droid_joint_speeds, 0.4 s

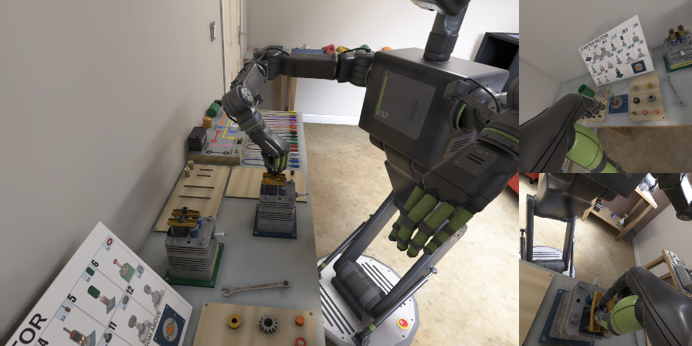R joints 91 34 -95 87 128 -81 -86, 426 -93 177, 0 0 -100, -69 72 0, 2, tips 15 34 125, 16 60 126, 7 43 74, -10 41 66, -22 39 60. L joints 54 71 -16 123 76 -102 37, 405 345 339, 0 0 -100, -100 0 0, 96, tips 15 12 123, 21 -106 124, 4 -106 125, -13 -107 122, -28 -104 102. Torso joints 445. Base. Camera 780 530 652, -36 -74 -56, -90 43 2

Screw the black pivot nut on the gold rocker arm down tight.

[0.24, 0.52, -0.32, 0.80, -0.50, 1.24, 1.78, 1.00, 0.002, 0.024, -0.009, 0.001, -0.019, -0.009, 0.000, 0.000, -0.012, 0.000, 0.000, -0.010, 0.002, 0.000, -0.007, -0.01, 0.01, 0.00, 0.00, 0.00, 0.01, 0.00, 0.00, 0.000, 0.000, 0.000, 0.000, 0.000, 0.000, 0.000, 0.000, 0.000, 0.000, 0.000, 0.000, 0.000, 0.000, 0.000, 0.001, 0.000, 0.000, 0.000]
